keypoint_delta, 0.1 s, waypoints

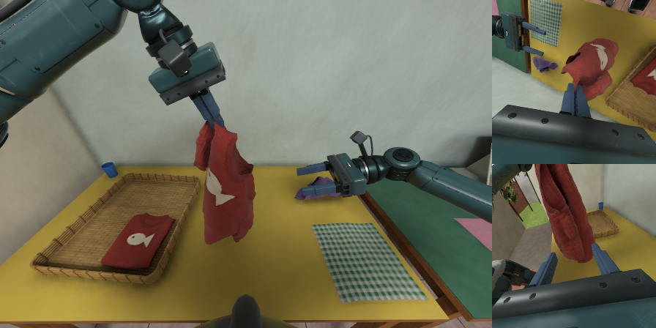R 151 284 330, -95 31 8, 9 0 100, 66. L -60 125 328, 35 92 20, -93 36 -4, 2. Base. Head 0 35. Camera 611, 0 57 82, 100 0 0

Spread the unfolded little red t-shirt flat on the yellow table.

R500500499500501502500499502 L499500500504497499496501499 B500500500 E500504
